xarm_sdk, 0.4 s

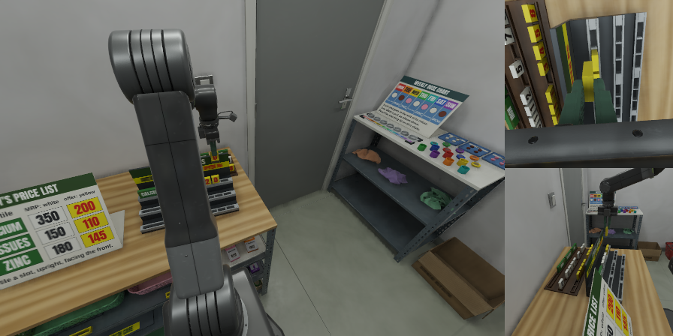R 567 -159 247, 0 1 -100, -99 13 0, 11. Base. Camera -92 -35 733, 68 -31 -66, -41 -91 0
arm.set_servo_cartesian([566.6, -159.2, 247.1, -179.9, 0.3, -97.3])
arm.set_gripper_position(83)
base.move(0.0, 0.0, 0.0)

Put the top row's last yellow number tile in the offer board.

arm.set_servo_cartesian([552.4, -183.6, 164.3, -180.0, 0.0, -97.3])
arm.set_gripper_position(0)
